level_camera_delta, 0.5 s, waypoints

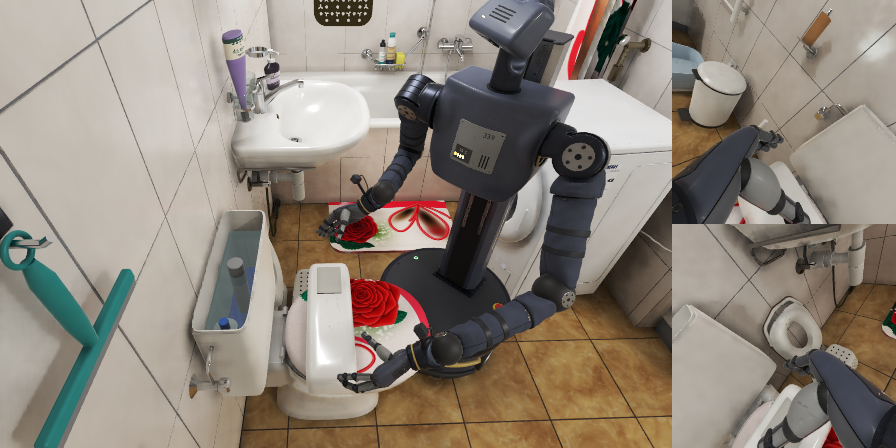R -17 861 897, -54 49 -68, -53 43 73, 96, tips 15 -12 123, 21 103 125, 4 107 126, -13 107 122, -28 104 102. L 51 875 477, -77 33 55, 50 -24 83, 96, tips 15 12 123, 21 -106 124, 4 -106 125, -13 -107 122, -28 -104 102. Camera 1507, 0 67 74, 100 -1 0

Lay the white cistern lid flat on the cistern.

R500580500t500500500i500502499m500500500r500500499l500500499 L500578500500500500500
